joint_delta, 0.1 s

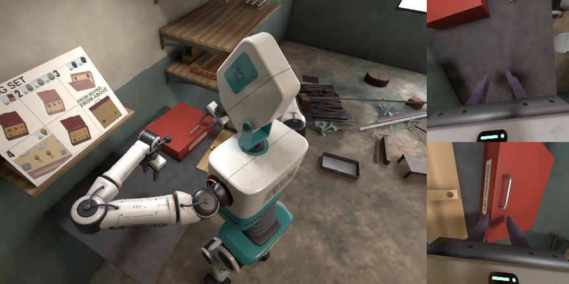R joints 78 53 -86 120 -128 69 -30, 530 -179 114, 56 12 -82, 80 17 57, 50. L joints 113 62 -104 130 -89 86 -11, 391 251 172, 19 4 -98, -96 -20 -20, 50. Torso joints 369. Base. Camera -220 462 1039, 49 -47 -74, -67 -74 3

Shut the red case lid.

R504524506543505517512500 B500500500
